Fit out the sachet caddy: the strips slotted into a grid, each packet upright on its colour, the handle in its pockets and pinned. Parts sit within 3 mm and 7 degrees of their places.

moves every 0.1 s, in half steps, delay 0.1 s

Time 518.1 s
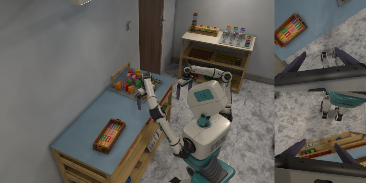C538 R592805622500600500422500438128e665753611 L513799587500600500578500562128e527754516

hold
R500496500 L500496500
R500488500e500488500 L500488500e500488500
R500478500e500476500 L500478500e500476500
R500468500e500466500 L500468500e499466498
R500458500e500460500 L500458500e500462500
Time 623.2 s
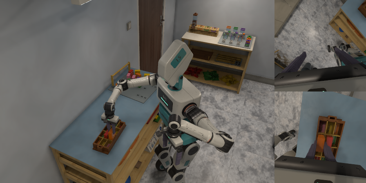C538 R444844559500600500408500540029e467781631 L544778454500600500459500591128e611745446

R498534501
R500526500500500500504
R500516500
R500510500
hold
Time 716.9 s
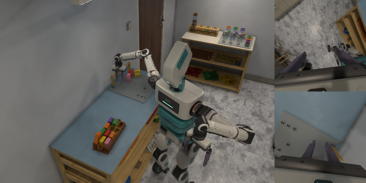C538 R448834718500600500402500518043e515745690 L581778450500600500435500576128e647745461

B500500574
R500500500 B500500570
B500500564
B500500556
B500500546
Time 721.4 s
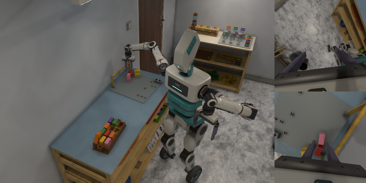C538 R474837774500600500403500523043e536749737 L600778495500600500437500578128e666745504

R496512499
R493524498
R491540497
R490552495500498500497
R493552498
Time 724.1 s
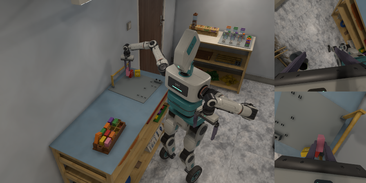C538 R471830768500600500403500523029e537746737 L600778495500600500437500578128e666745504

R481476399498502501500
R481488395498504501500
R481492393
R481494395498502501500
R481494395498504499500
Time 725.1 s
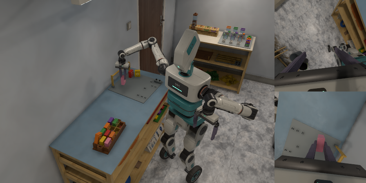C538 R460822709500600500404500528029e529737731 L600778495500600500437500578128e666745504

R481498395
R481498395498502501500
R481498393498504501500
R483500392e429576479
R482502397498502501500
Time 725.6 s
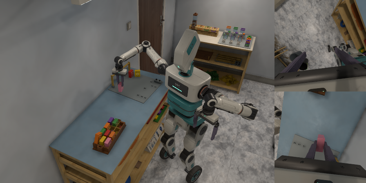C538 R456821682500600500405500531029e515745728 L600778495500600500437500578128e666745504

R481500399498504501500
R483502399e421638431
R483504394500502500500e428608413
R482502391500502500500e434562405
R484502390500502500500e444526410
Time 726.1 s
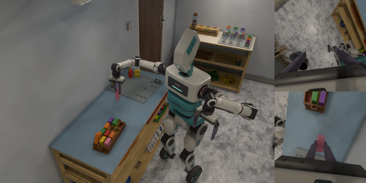C538 R452821654500600500406500533029e494777712 L600778495500600500437500578128e666745504

R483502392499502502500e452502416
R483504394499502502500e459490418
R483506394498504501500e462480415
R485506392e470476419
R483506394498502501500e474476414
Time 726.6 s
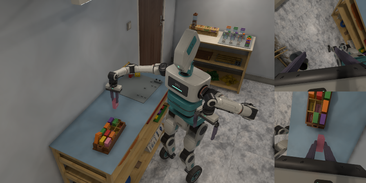C538 R447823621500600500407500536029e480777682 L600778495500600500437500578128e666745504

R483506394498502501500e480484406
R483508394499502502500
R483508394499502502500
R484512396498504501500
R486516402
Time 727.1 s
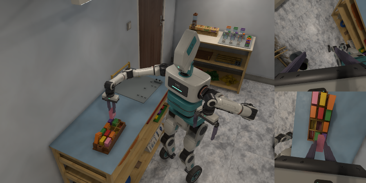C538 R443824595500600500408500538029e477774660 L600778495500600500437500578128e666745504

R490524430
R496526464
R497524488
R499516498
R500510500
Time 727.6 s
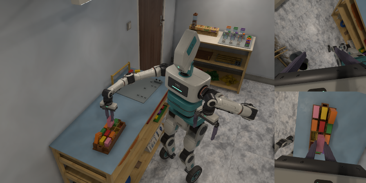C538 R441830580500600500408500539029e480774643 L600778495500600500437500578128e666745504

R500506500
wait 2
R500500500
hold
R500502500
R500510500
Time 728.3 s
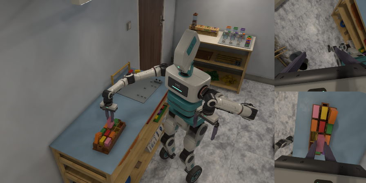C538 R441831580500600499408500539029e480775643 L600778495500600500437500578128e666745504

R500520500
R500532500
R502544499
R502550499
R500554500
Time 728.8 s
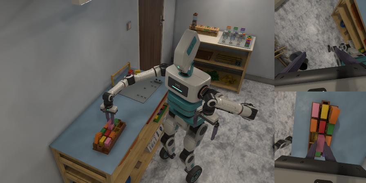C538 R441840580500600500408500539029e480779644 L600778495500600500437500578128e666745504

R500550500
R500544500
R498534501
R498528501500502500504
R500518500
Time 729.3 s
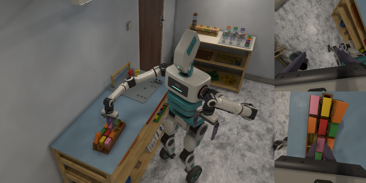C538 R441851580500600500408500539029e481783643 L600778495500600500437500578128e666745504

R500510500
R500504500
hold
hold
hold
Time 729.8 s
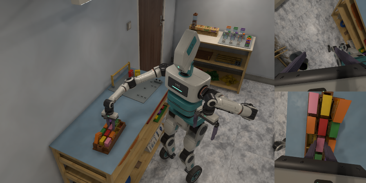C538 R441854580500600499408500540033e482784643 L600778495500600500437500578128e666745504

hold
R500474500
R499448504
R502434522500502500500
R507436546500506500511
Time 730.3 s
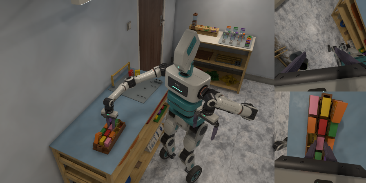C538 R441848580500600499408500540033e481782644 L600778495500600500437500578128e666745504

R511452574500512500500
R515470594500516500500
R519484605501516498500
R517492608501516498500
R517496608501518498500
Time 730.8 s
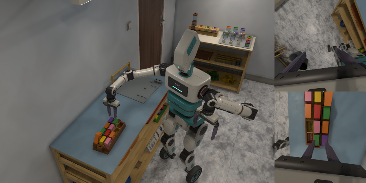C538 R444837600499600499413499550044e478780668 L600778495500600500437500578128e666745504

R520496609501518498500
R519494607499516498500
R519496607499516498500
R517496608501516498500
R519496607501516498500
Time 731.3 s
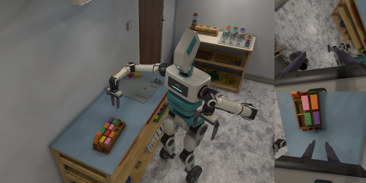C538 R449835630499600499422500563044e485777696 L600778495500600500437500578128e666745504

R521496606502518499500
R523496606502518499500
R523496606499516498500
R523498606499516498500
R523498606502516499500
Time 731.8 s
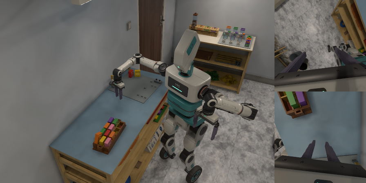C538 R454834660499600499434500575044e500768720 L600778495500600500437500578128e666745504

R525498605502516499500
R527498605500516500500
R529500604499518498500
R529500604499518498500
R529502604500516500500
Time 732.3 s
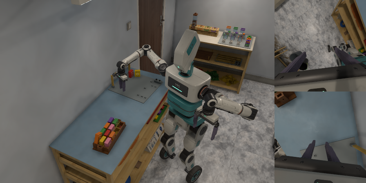C538 R461834689500600499446500584044e521754733 L600778495500600500437500578128e666745504

R529502604502516499500
R531502604502516499500e560480513
R530502602500518500500e558488512
R533502603500518500500e552488507
R534504602502516499500e547490505
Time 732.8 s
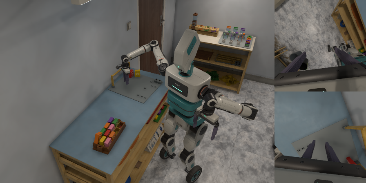C538 R469834717500600499461501592044e539746737 L600778495500600500437500578128e666745504

R534504602502516499500e541496505
R534504602502516499500e537500504
R536504602502516499500
R538506601500518500500
R538506601500518500500
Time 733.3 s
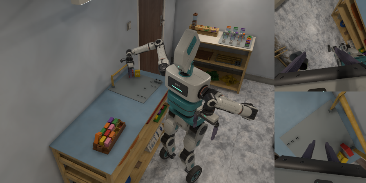C538 R479835746500600500476500597044e550745739 L600778495500600500437500578128e666745504

R538506601502516499500
R538506601502516499500e507518504
R538506601502516499500e502526506
R538508599502516499500
R537512597502516499500
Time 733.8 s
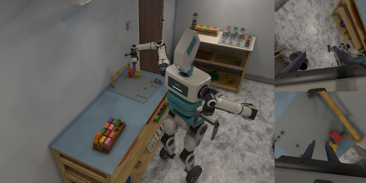C538 R489837774500600499492501600044e553750740 L600778495500600500437500578128e666745504

R533516590502514499500
R519524559502510499500
R509528529
R503520510502502499500
R501510502
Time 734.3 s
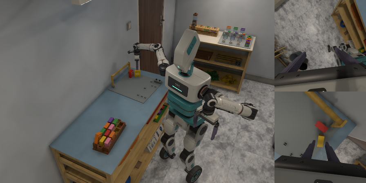C538 R496842793500600499502501600044e547758741 L600778495500600500437500578128e666745504

hold
hold
hold
R500510500
R499524498500500500497
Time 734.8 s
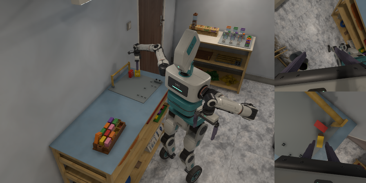C538 R496844793500600500503500600044e547758741 L600778495500600500437500578128e666745504

R498534499
R500540500
R500536500
R500526500501500502497
R499514498
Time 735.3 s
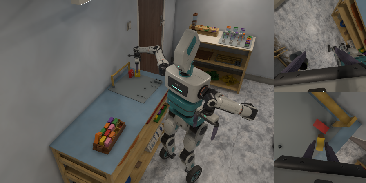C538 R496853793500600500503500600038e546763741 L600778495500600500437500578128e666745504

R500504500500500500497
hold
R500500500500500500497
hold
R500498500500500500497
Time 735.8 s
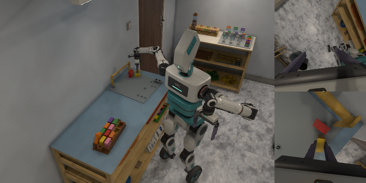C538 R496854793500600500503500600032e546764741 L600778495500600500437500578128e666745504

hold
R500500500500500500497
hold
R500500500
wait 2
R500482500
R500462500
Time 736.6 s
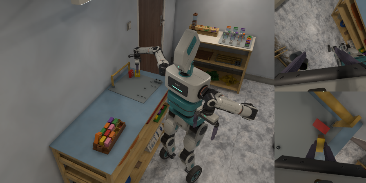C538 R496854793500600500503500600029e546763741 L600778495500600500437500578128e666745504

R501432498
R497410490500498500500e516456499
R490404474500496500500e524450495
R482412453500492500500
R475432428500488500500
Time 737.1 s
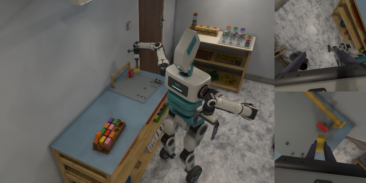C538 R495835790500600500501500600029e550753740 L600778495500600500437500578128e666745504

R468456412500486500500
R463478403498484499500
R462490399498484499500e505482494
R461494397498484501500
R462494399498484501500
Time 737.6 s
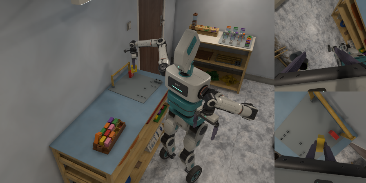C538 R486824766500600501488499599029e554742738 L600778495500600500437500578128e666745504

R462494399498484501500
R462496399498482501500
R462496399498482501500e473502500
R463496396498484501500
R465496396498484501500
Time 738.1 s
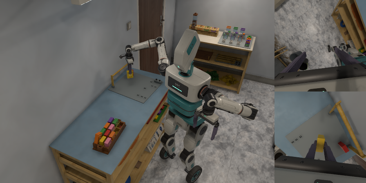C538 R476822738500600501472499596029e550739736 L600778495500600500437500578128e666745504

R469496396500484500500
R469496396500484500500
R469498396498482501500
R471498396498482501500e442524494
R473498395498484501500
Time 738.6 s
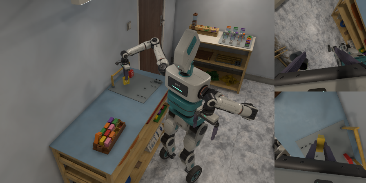C538 R467821709500600501457499590029e537740735 L600778495500600500437500578128e666745504

R475500393498484501500
R475500395500484500500
R477500394500484500500
R479500394498484501500
R481502393498482501500
